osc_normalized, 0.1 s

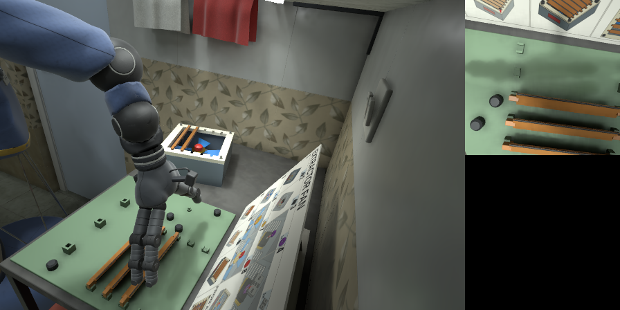R 345 -929 77, 15 -27 -95, -84 -54 2, 152, tips 0 -119 157, 15 117 161, -15 119 160. Base. Camera 143 -1279 521, 60 62 -50, 76 -65 11

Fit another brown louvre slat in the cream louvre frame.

[-0.055, -0.071, -0.031, 0.000, -0.002, -0.014, -1.00, 0.000, 0.000, 0.000, 0.000, 0.000, 0.000, 0.000, 0.000, 0.000, 0.000, 0.000, 0.000]
